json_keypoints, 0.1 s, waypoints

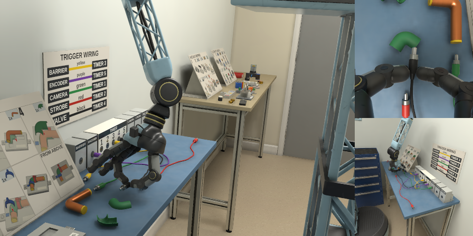R 450 21 897, 20 44 -88, 97 -20 12, 9, tips 0 -19 157, 30 109 168, 0 13 160, -30 110 168. Camera 48 921 1350, 28 -93 -25, -95 -30 6
{"arm": {"points": [426.1, -31.5, 1002.4, 435.9, 23.6, 895.3, 463.9, 18.0, 898.8], "thumb": [0.0, -18.6, 157.2], "index": [30.3, 109.0, 168.3], "middle": [0.0, 13.5, 159.9], "ring": [-30.3, 109.7, 168.3]}}

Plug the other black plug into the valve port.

{"arm": {"points": [426.0, -31.6, 1002.2, 437.5, 23.2, 895.4, 461.9, 18.4, 898.5], "thumb": [0.0, -16.7, 156.2], "index": [30.3, 110.3, 167.7], "middle": [0.0, 11.4, 159.1], "ring": [-30.3, 109.6, 168.4]}}
